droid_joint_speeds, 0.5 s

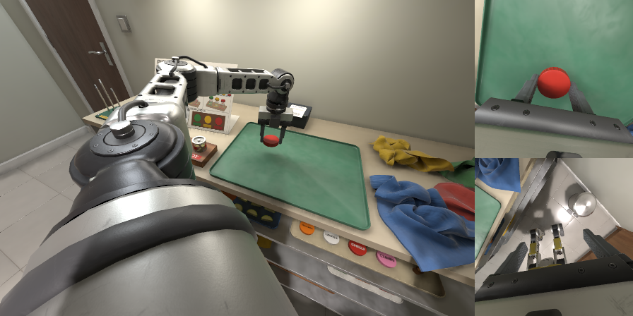R joints 133 40 -102 104 -55 98 -117, 372 -155 315, 0 0 -100, 0 -100 0, 110. L joints 91 75 -97 85 -89 84 63, 431 475 72, 0 0 -100, 79 -61 0, 58. Torso joints 378. Base. Head 63 42. Camera 79 75 439, 34 66 -67, 89 -46 0

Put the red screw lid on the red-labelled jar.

[0.01, 0.00, 0.00, -0.01, 0.01, 0.01, 0.00, 0.00, 0.04, 0.84, 0.14, 0.48, -0.04, 0.18, 0.13, 0.57, -0.004, 0.000, 0.000, 0.000, 0.00, 0.00]
